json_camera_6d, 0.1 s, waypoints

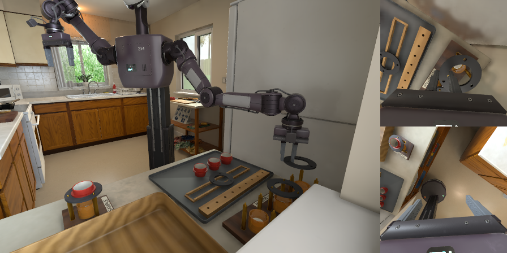R -578 -283 830, 1 96 26, -96 -6 27, 110. L 368 120 702, 2 96 26, 90 10 -43, 23. Base. Camera 452, -1 -97 -26
{"right": {"position": [-0.578, -0.283, 0.830], "rotation": [-0.274, 0.255, -0.928, -0.962, -0.065, 0.266], "gripper": 0.110}, "left": {"position": [0.368, 0.120, 0.702], "rotation": [0.444, -0.243, 0.862, 0.896, 0.102, -0.432], "gripper": 0.023}, "base": [0.000, 0.000, 0.000]}

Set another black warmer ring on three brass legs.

{"right": {"position": [-0.579, -0.283, 0.830], "rotation": [-0.274, 0.254, -0.928, -0.962, -0.064, 0.266], "gripper": 0.110}, "left": {"position": [0.379, 0.139, 0.689], "rotation": [0.327, -0.245, 0.913, 0.945, 0.071, -0.320], "gripper": 0.013}, "base": [0.000, 0.000, -0.001]}
